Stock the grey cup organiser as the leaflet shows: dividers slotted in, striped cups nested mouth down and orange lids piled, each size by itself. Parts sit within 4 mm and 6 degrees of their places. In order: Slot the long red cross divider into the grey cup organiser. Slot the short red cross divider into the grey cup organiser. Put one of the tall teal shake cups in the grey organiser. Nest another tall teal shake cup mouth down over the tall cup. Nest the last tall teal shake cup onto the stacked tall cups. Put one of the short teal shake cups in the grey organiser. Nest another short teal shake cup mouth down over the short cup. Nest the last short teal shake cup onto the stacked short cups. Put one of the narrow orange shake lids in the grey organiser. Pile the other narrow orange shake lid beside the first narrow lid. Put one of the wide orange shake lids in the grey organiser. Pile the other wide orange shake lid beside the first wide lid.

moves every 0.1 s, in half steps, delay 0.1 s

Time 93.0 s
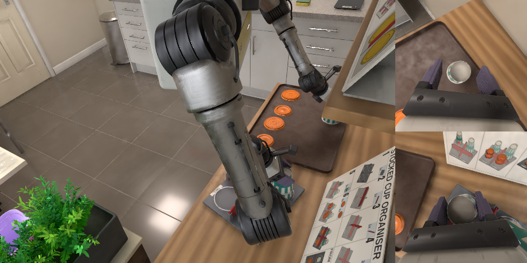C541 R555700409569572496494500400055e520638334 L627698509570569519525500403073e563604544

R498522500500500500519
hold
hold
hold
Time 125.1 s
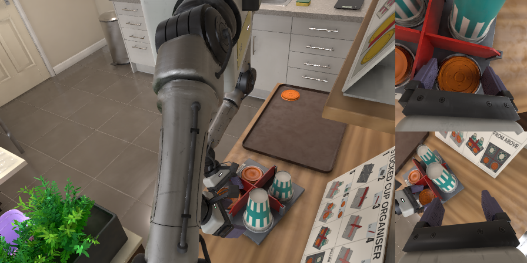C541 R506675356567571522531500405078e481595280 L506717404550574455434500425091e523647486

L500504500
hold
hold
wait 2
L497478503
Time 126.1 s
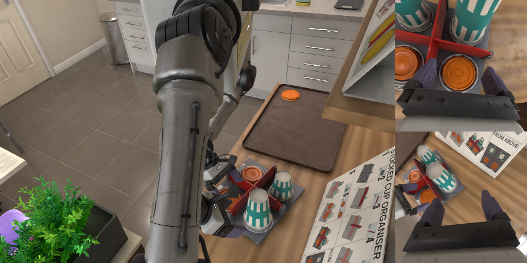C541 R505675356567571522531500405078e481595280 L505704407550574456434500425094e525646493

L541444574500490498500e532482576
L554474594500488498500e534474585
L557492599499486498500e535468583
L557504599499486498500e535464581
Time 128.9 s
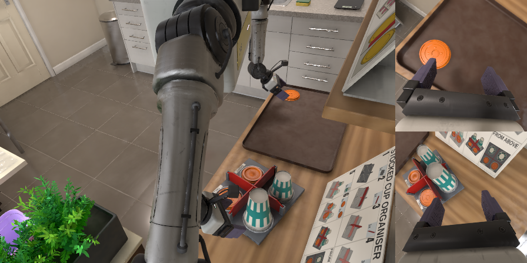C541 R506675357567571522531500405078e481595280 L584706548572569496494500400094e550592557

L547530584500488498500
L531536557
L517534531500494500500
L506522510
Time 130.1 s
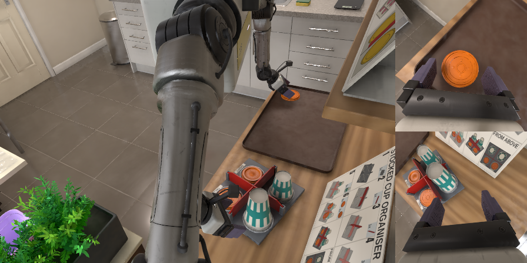C541 R506675356567571522531500405078e481595280 L592717561573568500500500400094e551604550

L512518501
L518512501
L521506499
L521502499
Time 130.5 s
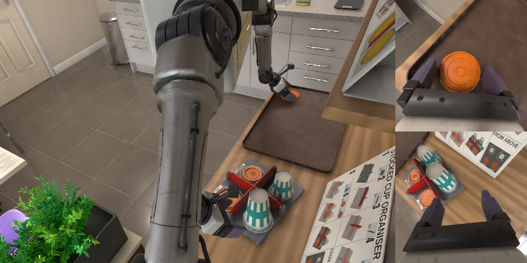C541 R506675356567571522531500405078e481595280 L595721561573568500500500400094e551609547

hold
hold
L500500500
L500500500500500500493
hold
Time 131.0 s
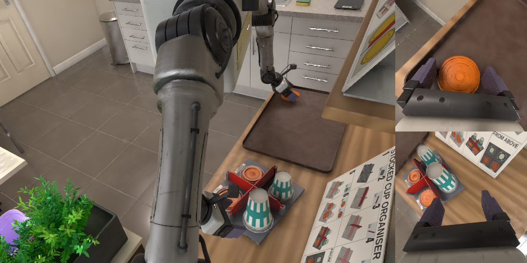C541 R506675356567571522531500405078e481595280 L597721561573569500500500400094e552609546

hold
hold
hold
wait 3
L497478495500502500500
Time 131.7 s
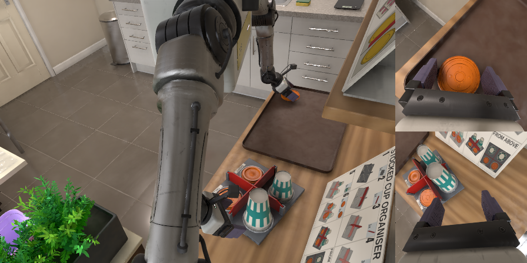C541 R506675356567571522531500405078e481595280 L597721561573569500500500400091e552609546

L491458485e508450533
L475456459500506500500
L458472423498510500500
L443484401498514500500
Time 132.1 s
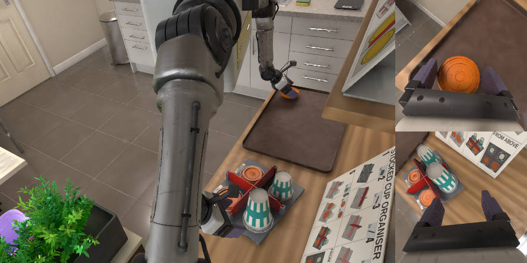C541 R506675357567571522531500405078e481595280 L595714557573569499499501400091e553602551

L441486398500514500500
L442486403500514500500
L443488401498514500500
L441490398498514500500e497512495
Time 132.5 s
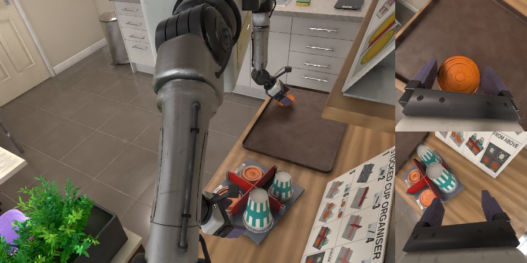C541 R506675357567571522531500405078e481595280 L582711534572569492488500401091e550599554

L441490398500514500500e500516492
L443488401500514500500e497520489
L442488403500514500500
L440488402500514500500
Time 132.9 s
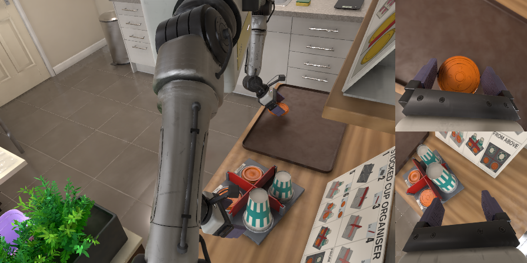C541 R506675356567571522531500405078e481595280 L571709516571569485480500402091e550602552

L441488398498514500500
L443488401498514500500
L442490403500514500500e493540471
L443488401500514500500
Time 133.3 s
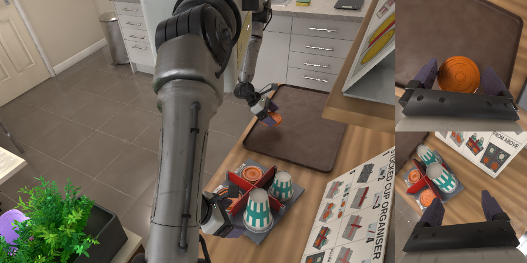C541 R506675356567571522531500405078e481595280 L559706495570568478470500405091e547608549

L443488399500514500500
L442488403500512500500
L440488402500512500500
L441488400498514500500e485548453
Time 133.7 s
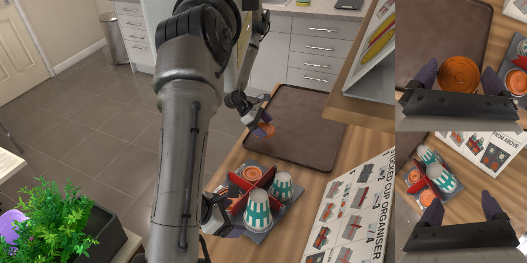C541 R506675356567571522531500405078e481595280 L547704475567569472461501408091e544617541

L443488401498514500500
L445488401500514500500
L440488402500514502500
L440488402500514502500
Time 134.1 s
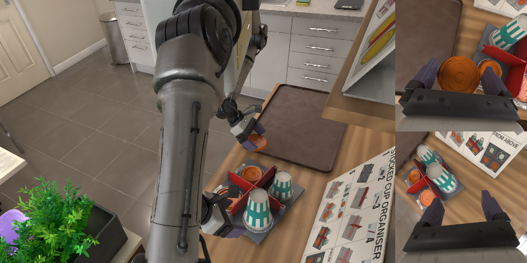C541 R506675356567571522531500405078e481595280 L536701454564568465452500412091e540627531

L440488402500514500500e476546432
L441488400500512500500
L443488401500512500500
L440490402500514502500
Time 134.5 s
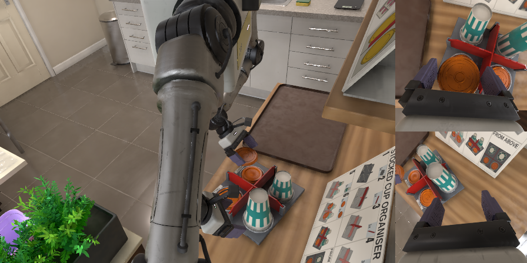C541 R506675356567571522531500405078e481595280 L523699434561568459444500417091e535637517

L440496402500514500500
L442506403500514500500e468530414
L445518410500512500500
L462538437500508502500
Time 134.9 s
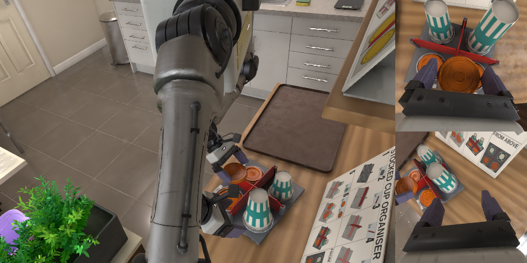C541 R506675357567571522531500405078e481595280 L511698413556569454436500423091e527644501

L480554466500506502500
L494558490
L500548498
L500528500
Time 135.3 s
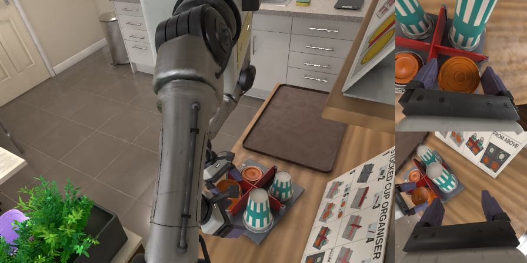C541 R506675356567571522531500405078e481595280 L506708404554568451433500426091e523646490

hold
hold
hold
L500512502
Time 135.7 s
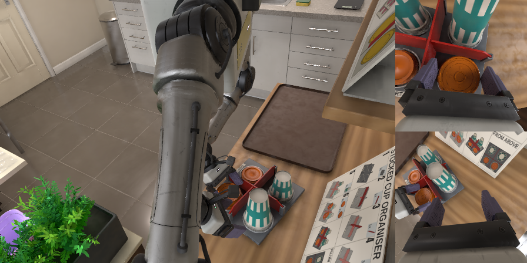C541 R506675356567571522531500405078e481595280 L506711404554569451433500426091e522646489

L500522502
L500524502
L500518500
L500514500
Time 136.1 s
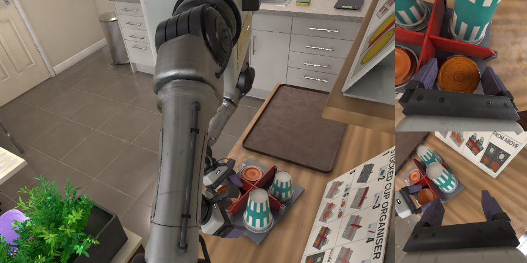C541 R506675356567571522531500405078e481595280 L506715404554569451433500426091e522646488

L500512498500498500510
L498508500
hold
hold
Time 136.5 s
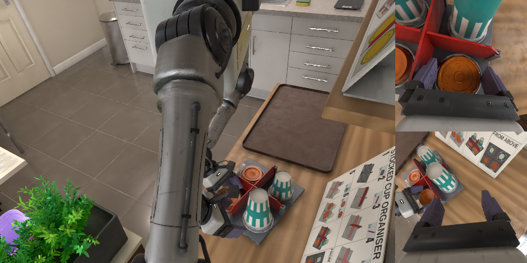C541 R506675356567571522531500405078e481595280 L506717404554569452434500425091e521647486

hold
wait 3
L498482501
L495462505
L494436509e512496528
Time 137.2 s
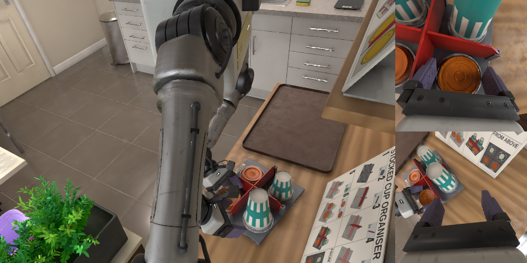C541 R506675356567571522531500405078e481595280 L506716404554569452434500425094e521647487

L494418507e513494530
L500408502e512494528
L503406497e509496523
L506406493e508498517
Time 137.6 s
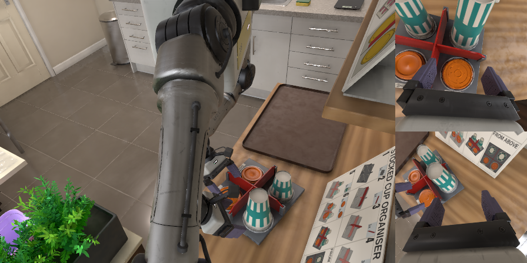C541 R506675356567571522531500405078e481595280 L505698406554569452433500425094e524645494

L506412493
L505430495
L503452497
L503476497
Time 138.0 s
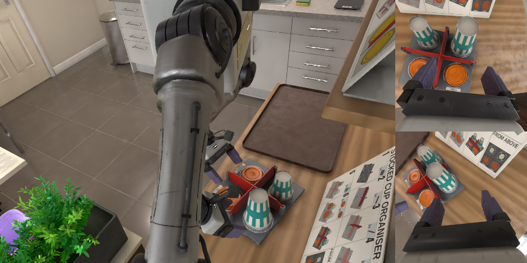C541 R506675356567571522531500405078e481595280 L506683405554569452433500425094e524645496

hold
hold
L500500500
hold
